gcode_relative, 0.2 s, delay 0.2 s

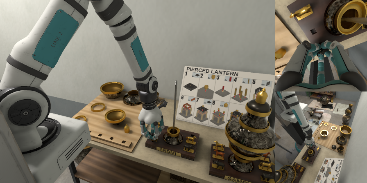R 419 -227 62, -4 -9 -100, -98 -18 6, 13, tips 0 -14 145, 14 -8 146, 8 15 146, -8 11 145, -13 -5 145. Base. Camera -187 -435 641, 80 36 -48, 38 -92 -5

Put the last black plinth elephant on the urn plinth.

G91 G1 X0.9 Y1.0 Z-5.2 A0.0 B0.0 C0.0 S10.5
